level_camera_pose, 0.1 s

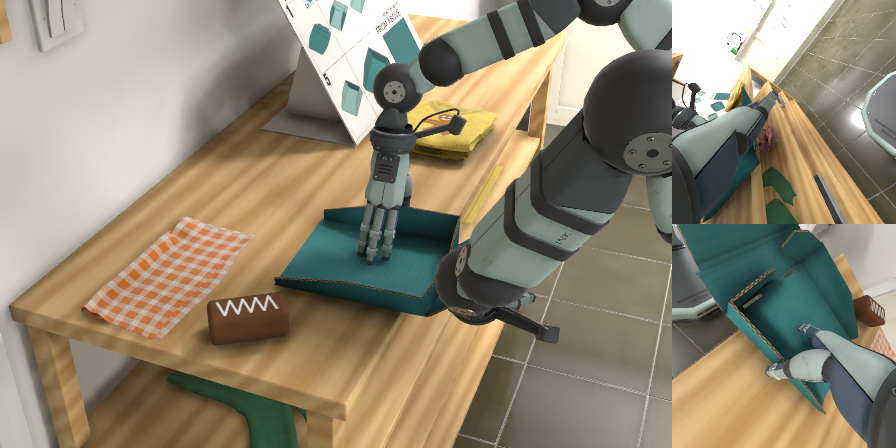R 81 680 1089, 14 92 36, -35 39 -85, 81, tips 19 35 106, 22 120 82, 4 135 77, -15 122 81. L 176 678 805, 3 100 9, -34 10 -93, 24, tips 47 -88 62, 22 -120 82, 4 -129 85, -13 -118 86. Base. Camera 1502, -1 53 85, 100 2 0
R520670522514592536465539415081t500500500i500500500m500500500r500500500 L544670451503600509466510407024t500500500i500500500m500500500r500500500 B500500500

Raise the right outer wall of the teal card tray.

R521672523517590541466544417064t500504499i499498503m497491511r501503496 L538665453503599510466510407024i500499500m500501501r498496494
